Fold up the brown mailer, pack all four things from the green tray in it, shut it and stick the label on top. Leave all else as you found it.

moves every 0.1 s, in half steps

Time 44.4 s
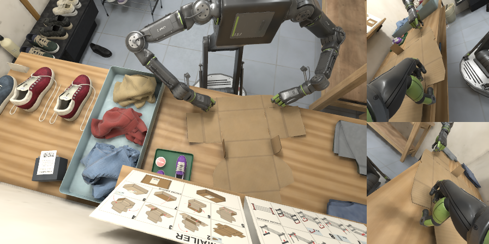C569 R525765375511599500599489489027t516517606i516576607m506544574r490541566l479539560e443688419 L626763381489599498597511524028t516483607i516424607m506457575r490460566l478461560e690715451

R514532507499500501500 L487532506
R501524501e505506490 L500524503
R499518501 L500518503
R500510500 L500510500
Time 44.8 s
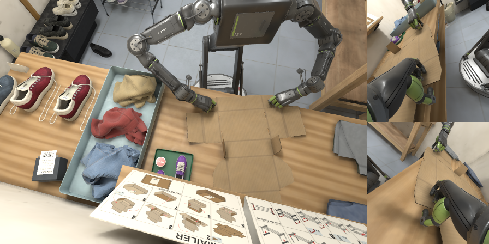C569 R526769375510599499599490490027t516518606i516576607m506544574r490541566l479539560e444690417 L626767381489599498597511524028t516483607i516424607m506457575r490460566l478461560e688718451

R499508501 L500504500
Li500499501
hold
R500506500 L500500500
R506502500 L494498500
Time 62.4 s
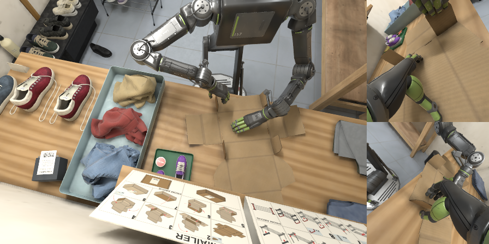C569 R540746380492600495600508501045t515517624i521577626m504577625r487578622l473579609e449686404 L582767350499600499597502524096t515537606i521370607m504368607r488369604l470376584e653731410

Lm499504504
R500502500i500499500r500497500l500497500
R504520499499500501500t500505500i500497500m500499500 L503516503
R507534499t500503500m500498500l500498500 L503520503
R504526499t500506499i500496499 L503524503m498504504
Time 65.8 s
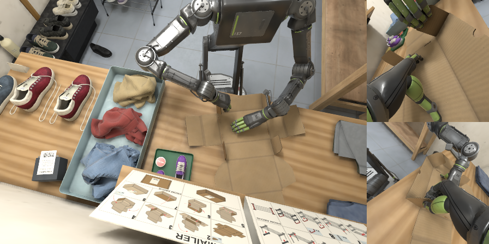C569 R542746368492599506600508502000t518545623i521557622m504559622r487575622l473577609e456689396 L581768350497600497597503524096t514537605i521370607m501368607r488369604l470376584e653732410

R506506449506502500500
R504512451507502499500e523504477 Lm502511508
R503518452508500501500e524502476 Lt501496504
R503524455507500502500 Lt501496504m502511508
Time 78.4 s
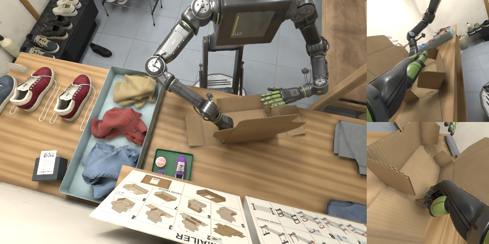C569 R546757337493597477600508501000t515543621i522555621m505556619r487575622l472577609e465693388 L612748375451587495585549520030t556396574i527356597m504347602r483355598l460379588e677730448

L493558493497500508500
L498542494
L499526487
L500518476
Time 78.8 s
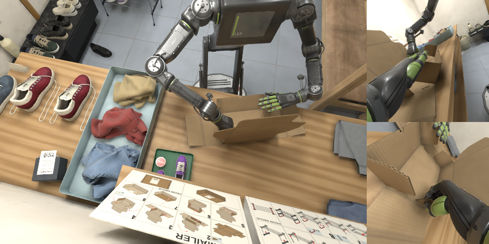C569 R546757337493597477600508501000t515543621i522555621m505556619r487575622l472577609e465693388 L611757372448585494583552520030t556396574i527356597m504347602r483355598l460379588e673733449

L504512465
L505512461
L504514459
L505516458
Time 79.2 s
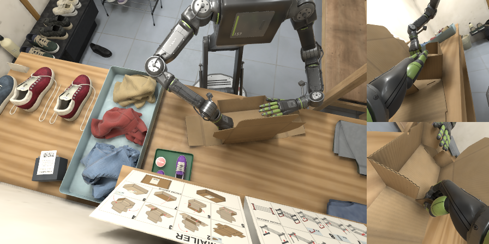C569 R546757337493597477600508501000t515544621i522555621m505556619r487575622l472577609e466693388 L612759365448585494583552520029t556396573i526356596m504347602r483355598l460379588e670734441

L505518461503498500500
L501522467511498504500
L497524476512500505500t499501503
L495526483507502505500t499501503
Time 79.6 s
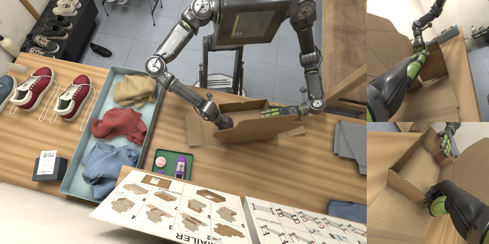C569 R546757337493597477600508501000t515544621i522555621m505556619r487575622l472577609e466693388 L612761358444583499581555523028t555395572i526356597m504347602r483355598l462378586e667735434

L497526487501504501500t500502504
L497528487501506499500t500502504
L496528493503506497500l496500499
L497526497t501503504
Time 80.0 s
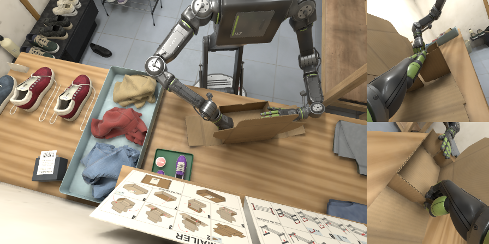C569 R546757337493597477600508501000t515544621i522555621m505556619r487575622l472577609e466693388 L612762355442582499580557519027t553394572i526356597m504347602r483355598l463376584e665735429

Lt501503504l495501500
R494522500 Lt503504505l495501500
Lt505505505l494502500
R497504497501500501500t505513494i499494498m500496499 Lt505505506l494502500
R496510498t501500500i500499500m500499500 Lt506506506l494502500
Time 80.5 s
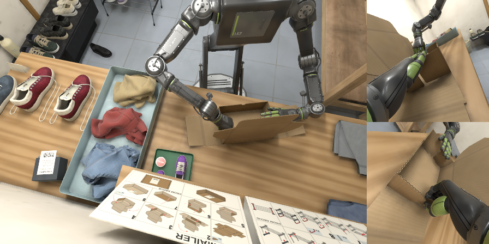C569 R546757337493597477600508501000t515544621i522555621m505557619r487575622l472577609e466693388 L612762355442582499580557518027t551394573i526356597m504347602r483355598l462375583e665735429

R496512498t500498500i500502500m500502500r500502500l500502500 Ll494501499
R494506500503502503500t500496500i500504500m500504500r500505500l500505500 Lt508506505l494501499
R496492498t500484501i500513502m500513503r500511500l500510500 Ll494501498
R499478499t500469502i500526503m500521505r500516500l500517497 Lt509506504l495501498
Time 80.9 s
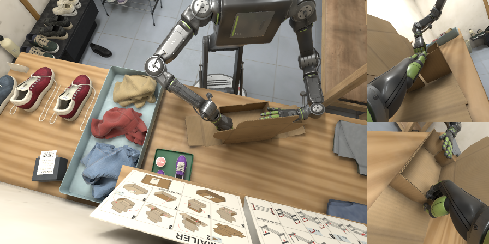C569 R545757337491597478600509501009t515537622i522561622m505562620r487580622l472583609e465693388 L612762354442582499580557518028t553395574i526356597m504347602r483355598l459375582e665735429

R500468500501500499500t500473502i500521503m499522505l500511498 Lt508507505l495501498
R500462503503498497500i499513501m499514503r500504500l500503500 Lt508507505l496500498
R500460503510498494500i499504500r500496500l500495502 Lt509507504l496500497
R497466500523498487500i499502500r500493500l500494502 L499526508504500496500l497500497
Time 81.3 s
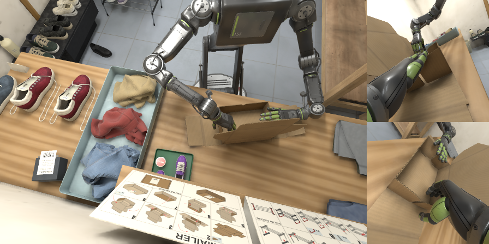C569 R545750338494598481600506502057t515511624i521582625m504583625r487590622l472592608e464690388 L612762354442582500580557519029t554396574i526356597m504347602r483355598l458373580e665735429

R494466500529496482500m500501500l500497501 Lt509506504l497500497
R496458498527494479500i500501500l500499500 Lt511507504l498500498
R503438497520496480500l500499500 Lt509507505l498501499
R516416494511498482500e504476489 Lt505506505l499501499
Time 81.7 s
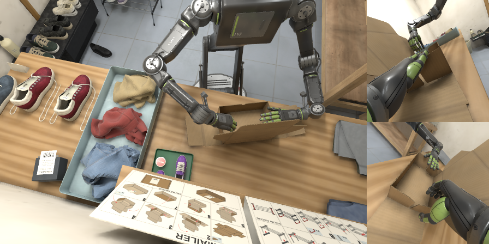C569 R545740338509600501600491504059t515510624i521584625m504584625r487585622l472588609e465690387 L612762354442581500580557519030t558396573i526356597m504347602r483355598l458372578e665735429

R531410483504500486500l500499500 Ll499501500
R544424474501500492500 Lt505506506l499501500
R545452460500500494500 L499524508t504505506l499501500
R535478443 Ll499502500
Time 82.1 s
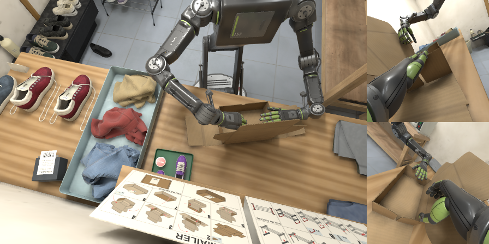C569 R553724332517599502598483504059t515510624i521584625m504584625r487585622l472587609e471685381 L612762354442581500580557519030t556396574i526356597m504347602r483355598l458372578e665735429

R522496435 Lt505506506
R515500439 Ll499501500
R498500467 Ll501504504
R467502508 Ll502504506
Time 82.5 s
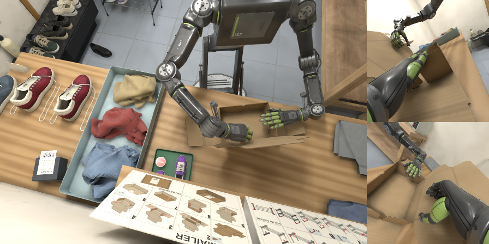C569 R556724320517599503598483505059t515510624i521584625m504584625r487585622l474587609e480685375 L612763354442581501580557520030t556397575i526356597m504347602r483354597l456372575e665735428

R437508537e438502536 Ll503507509
R419514550e425500548 Lt506506504l502504506
R410520553l498499500 Lt506505504r499501500l502503506
R408524547 Lt506505504l501502505
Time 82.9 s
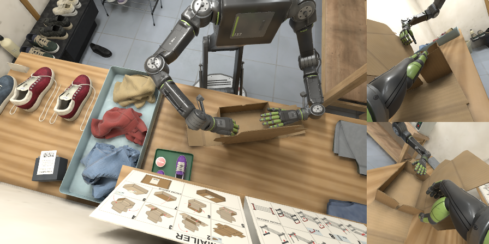C569 R540727329517599502598483504059t515510624i521584625m504584625r487585622l472587609e466686385 L612763354442581501580557520030t555396575i526356597m504347602r482355598l460376581e665735429

R408528538500502494500 Lt507506504
R407532531501504489500l501500500 Lt506506504r500499500l500504505
R408542526501504483500l501500500 Lt506506504l499505505
R411550517501504480500 Ll499505506
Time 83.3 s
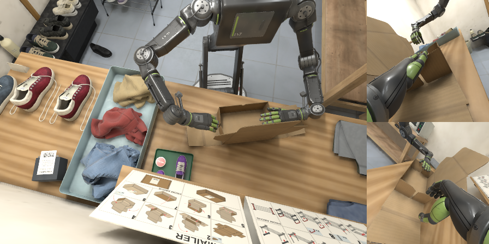C569 R520734336525597501597475502059t515510624i521584625m504584625r487585622l473587609e454689399 L612762354442581500580557520030t554396574i526356597m504347602r482354597l461376583e665735429

R419562511501504480500e481520538 Lt505505505r500500499l498503504
R430574506501502483500e496524520 Lr500499498l498501502
R448576501499500487500 Lt502504505l498503503
R465572496499500490500 Lt502503505r500499498l498504505
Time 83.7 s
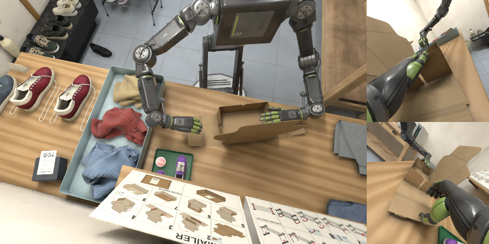C569 R505749338538593501593462500059t515510624i521584625m504584625r487585622l473587609e452695404 L611762354442581500580557519030t554396574i526356597m504347602r482356599l461376583e665735429

R480552496500500494500 Lt501503505r500498497
R493524498 Lt500503505
Lt499502504r500497497l497505505
Ll497504504
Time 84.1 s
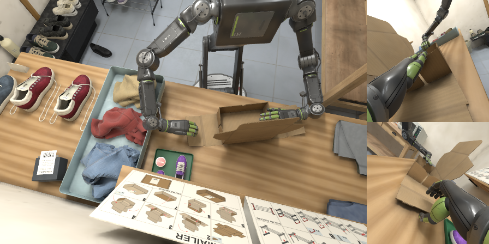C569 R502757338540591502591460500059t515510624i521584625m504584625r487585622l473587609e455699403 L611762354442582499580557519028t549395575i526356597m504347602r482357600l461376584e665735429

Lt501502503r500497497l497504504
R503498500 Lt503503503r500498497l497504504
R504494502 Lt504503503l497505505
R513468502500500503500
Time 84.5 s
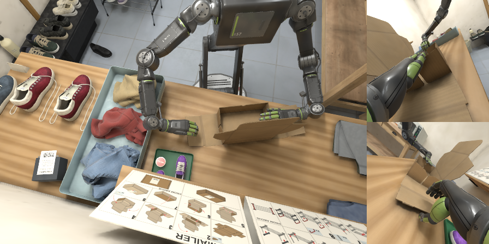C569 R503756338540592502592460500059t515510624i521584625m504584625r487585622l473587609e455699403 L611763354442582499580557518027t547394575i526356597m504347602r482356599l460377585e665735429

R521440503498498504500 Lt505503503r500499498
R537420505497498508500 Lt506503502r500499498
R552412507498498513500e483456502 Lr500498497
R569418508499496517500e494458487 Lt507504502r500498497
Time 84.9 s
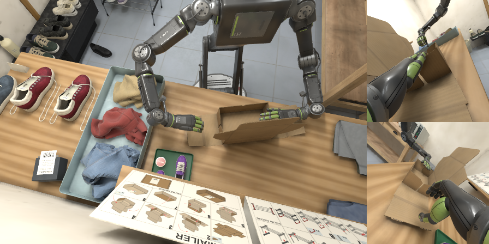C569 R508743338536593500593464501059t515510624i521584625m504584625r487585622l473587609e451691404 L611763354442582499580557518027t548394575i526356597m504347602r483357601l460378585e665735429

R582430508500496521500 Lt507504502
R593440503500496521500
R598448499500496518500 Ll498503504
R599458498501498513500 Lt505503503
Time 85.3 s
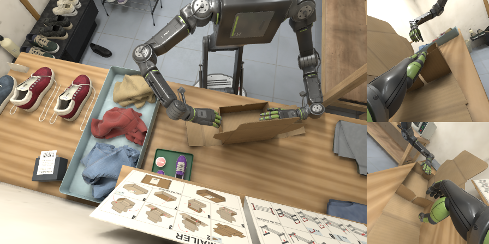C569 R528728339520598501598480505059t515510624i521584625m504584625r487585622l473587609e455686396 L611762354442582499580557518028t550395574i526356597m504347602r483358601l460377585e665735429

R599466495e543488449 Lt504503503l498504504
R600472489e548492449 Ll498506506
R598478480e557496447 Lt503503503l498508507
R577490464e561498448 Lt502502503l497504503
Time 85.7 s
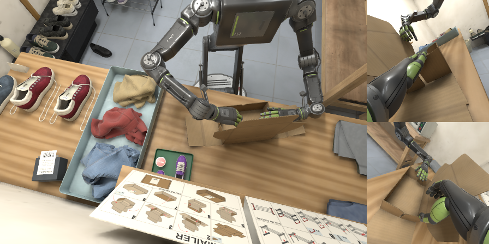C569 R549722337517599501598483505059t515510624i521584625m504584625r487585622l473587609e466684385 L611762355442582498580557517028t551395574i526356597m504347602r483358601l461378587e665735429

R553498445 Lt501502503l497503502
R530504434 Lt500502503
R518506430 Ll497503501
R511508434l498501500 Ll497503501
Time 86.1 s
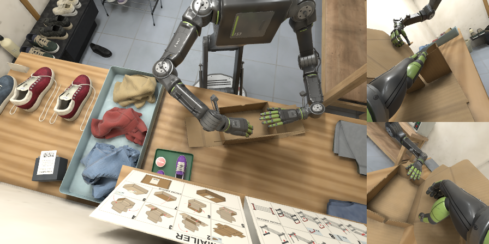C569 R557722324517598501598483505059t515510624i521584625m504584625r487585622l475586609e479685376 L611762354442582498580557517028t549395575i526356597m504347602r483358601l460378586e665735429

R503508449 Lt501501502l497503501
R479508489l496500501 Ll497504501
R454508530 Lt499500501l498507505
R431508555l496499501e418504549 Ll498504502
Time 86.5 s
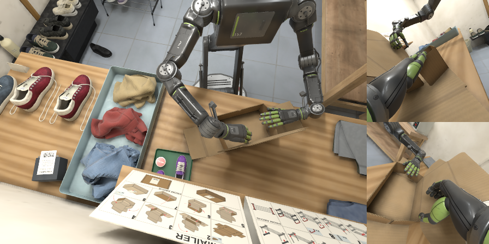C569 R553724321517599501598483505059t515510624i521584625m504584625r487585622l473588609e479686376 L612763354442582498580557518028t551394574i526356597m504347602r483358601l458379585e665735429

R418506564l497500500e412498557 Lt500502502l499500499
R411508563l500499500 Lt500502503l499498498
R409516554501500499500l502499500 Lt500502503l500501502
R407522540502502493500 Lt499502504
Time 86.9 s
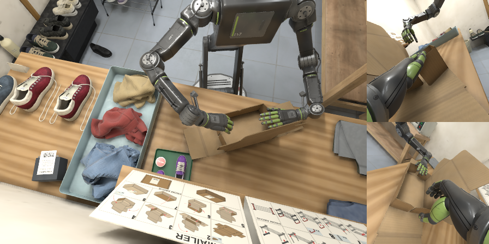C569 R534726333518598500598482505059t515510624i521584625m504584625r487585622l471587610e461686390 L611763355442582500580557519027t550394573i526356597m504347602r483358601l458376582e665735429

R405534528501502486500 Ll501504504
R407546518501502480500 Lt499502504r499497495l500504504
R410558513501504480500e470516551 Lt499502504l500503504
R422572508501504480500e484520533 Lt499502505r499497496
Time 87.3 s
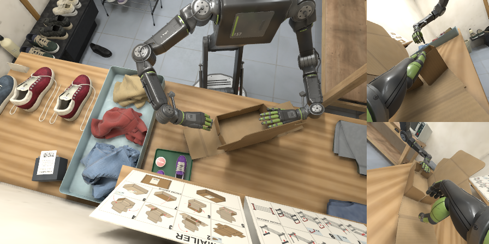C569 R514736338531595500595469502059t515510624i521584625m504584625r487585622l473587610e451690403 L611763355442582500580557519027t549394573i526356597m504347602r483357601l460378584e664735429

R438578502501502483500 Ll500500501
R455580497501500489500 Ll500501502
R471568494499498493500 Lt501503504r500497497
R488540495 Lt502504504l499504505
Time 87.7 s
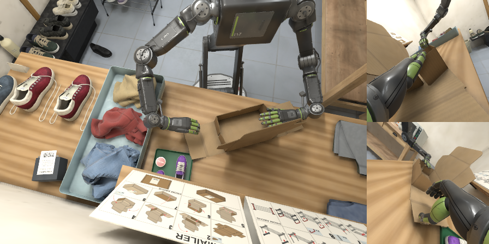C569 R504751338540592501592460501059t515510624i521584625m504584625r487585622l473587610e453697404 L611763355442582500580557519027t549394574i526356597m504347602r482358601l460376583e665735429

R499512499500500500500 Lt502504504r500497496l499504505
Lt503504504r500498497
Lt502503504r500500499l498504505
Lt503503504
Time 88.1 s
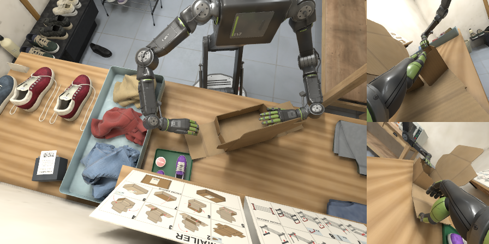C569 R503754338541591501591459502059t515510624i521584625m504584625r487585622l473587610e454698404 L611763355442582499580557518028t550395574i526356597m504347602r482354596l461377585e665735429

R501498499 Lt501502504r500501501
R502498496 Lt500502503l498503503
R506484479501494501500 Ll498504504
R511466455500488503500 Ll498503503
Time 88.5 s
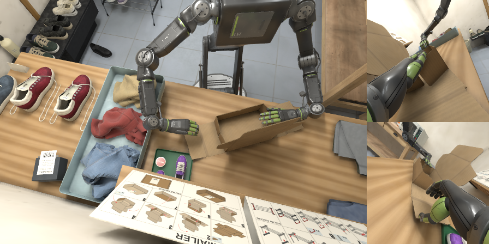C569 R503754337540591501591460502059t515510624i521584625m504584625r487585622l473587610e455698401 L611763355442582499580557518028t549395575i526356597m504347602r482355597l461377585e665735429

R524448439498482507500 Lt501502503l498504504
R538438434498480510500 Lt502502503l498504504
R554430449499482514500 Lt501502503
R570430473499488517500e529456461
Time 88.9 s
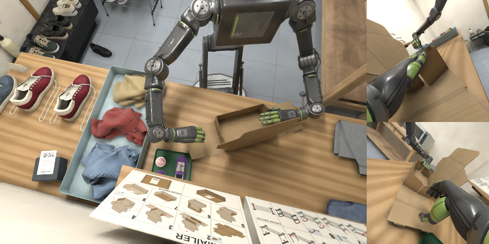C569 R510741324534594506593466516059t515510624i521584625m504584625r487585622l473587610e468693386 L611763355442582499580557518028t549395575i526356597m504347602r482355597l461378586e665735429

R581434501497492521500 Lt501502503
R585440518496496522500
R591448524496498517500 Ll497503503
R595456520496498511500
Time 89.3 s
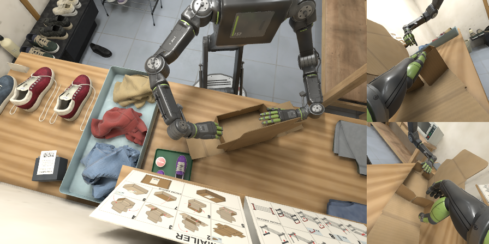C569 R528728325519598504596480520059t515510624i521584625m504584625r487585622l473587610e468686383 L611763355442582499580557518028t549394574i526356597m504347602r482355597l460378586e664735429

R598464514e525484477
R601470509e536484471
R594482494 Ll498503503
R583492480
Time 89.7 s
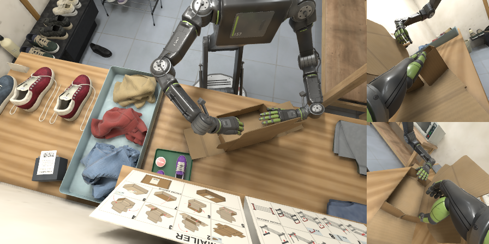C569 R547722327517599504596483521059t515510624i521584625m504584625r487585622l473587610e476683377 L611763355442582499580557518028t549394574i526356597m504347602r482355597l460377585e665735429

R563502460
R544508445 Lt501502503
R532512434l500501499
R524514431
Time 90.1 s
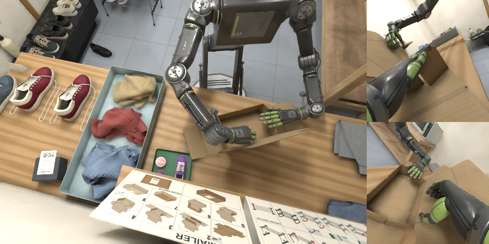C569 R560723316517598504596483521059t515510624i521584625m504584625r487585622l474585610e493682370 L611763354442582499580557518028t550395575i526356597m504347602r482355597l458376584e665735429

R519514437497502500500l498502499 Ll500504505
R513512448494506500500l496501500 Lt500501502
R488504481496504501500 Ll502505506
R461500516501498501500l495500500 Ll502506507
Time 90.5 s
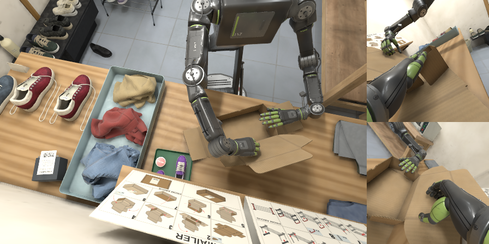C569 R562726306517598502596483520059t515510624i521584625m504584625r487585622l475587609e507680367 L611763354442582498580557518028t551395575i526356597m504347602r482355597l458375582e665735429

R435500541l496500501e404512518 Ll502507507
R423500552l496499501 Lt498501502l501506507
R414500557
R415500554 Lt500502503
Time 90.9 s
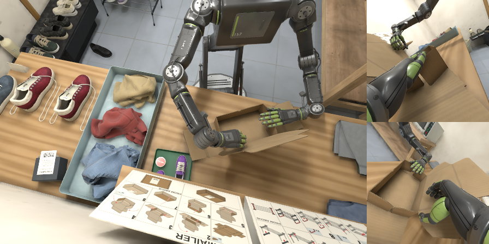C569 R547726316517599503596483521059t515510624i521584625m504584625r487585622l470588609e485683373 L611763355443582499580557518027t549394574i526356597m504347602r482355597l461378586e665735429

R414504544503500497500l501499500
R412510533503500495500l502499500
R411524520503502492500l503500500e448508535 Ll498504504
R412536509504504486500
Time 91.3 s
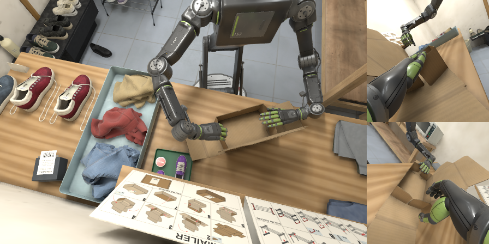C569 R527728323521598504596479520059t515510624i521584625m504584625r487585622l472587609e470686382 L611763355442582499580557518028t550394574i526356597m504347602r482355597l461378586e665735429

R416548499504504483500l501500500 Ll498503503
R421556495505504482500
R435562493504502483500
R448568490502500487500
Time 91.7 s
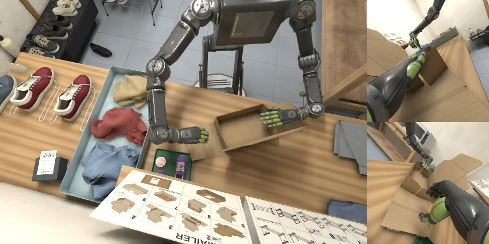C569 R511740322534594506592465517059t515510624i521584625m504584625r487585622l473587609e470692384 L611763355442582499580557518028t550394574i526356597m504347602r482355597l461378586e665735429

R462570491499502493500 Ll498503503
R474566491496506498500
R485546495493506501500 Ll498502503
R496518498
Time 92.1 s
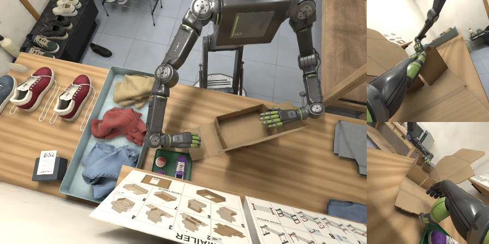C569 R504753321538592504591462515059t515510624i521584625m504584625r487585622l473587609e477697381 L611763355442582499580557518028t550394574i526356597m504347602r482355597l461378586e665735429

Ll498503503
Ll498505505
Ll498507507
Ll497508508
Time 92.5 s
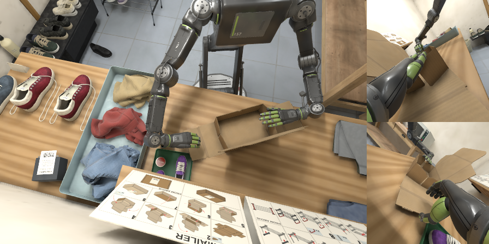C569 R504754321538593502592463515059t515510624i521584625m504584625r487585622l473587609e477697381 L611762354442582498580557517028t550395575i526356597m504347602r482355597l460376585e665735429

Ll497504504
R504496499
Ll498503502
Ll498503502
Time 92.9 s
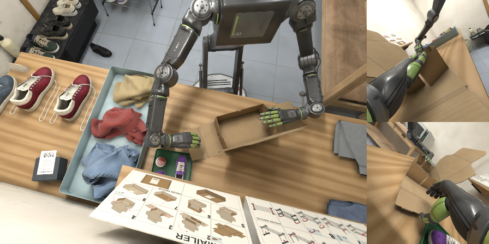C569 R504754321538593502592463515059t515510624i521584625m504584625r487585622l473587609e477697381 L611762354442582497580557517029t550395575i526356597m504347602r482355597l460377586e665735429

Lt501501501l498503502
Ll498503502
R501502499500502500500 Lt501500500l498503502
R500520494497504500500 L501524507510496496500l499503502
R503534492497504497500 L498524507510492496500l499504502
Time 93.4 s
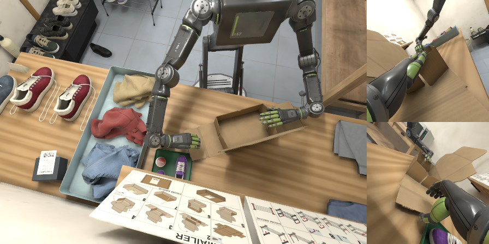C569 R504755320538593501592463514059t515510624i521584625m504584625r487585622l473587609e478698381 L611762354443582497580557518028t550395574i526356597m504347602r482355597l460377585e665735430

R516532497500502494500 L495524507511490498500l499504501
R530520503501500492500e558506475 L493520507510490499500l499505502
R529508506502498493500e508512501 L491516505507492496500t502503503l498500499
R528494510502498493500e456518528 L493516507506494498500l498501501
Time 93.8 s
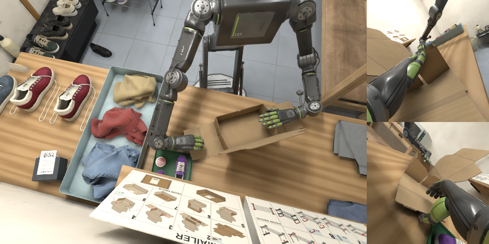C569 R510760320543590501589457514059t515510624i521584625m504584625r487585622l473587609e487699377 L610763354443582495579556525027t549393572i526356597m504347602r482355597l460377583e664736433

R523488514502500493500t500499500e445518535 L494516508504494496500t503503504
R529476515504498489500t500500501 L491516508504492496500t502503504l499503504
R538462512507494483500 L490516506503490497500t502503505
R546452513508492479500 L493518507503490497500
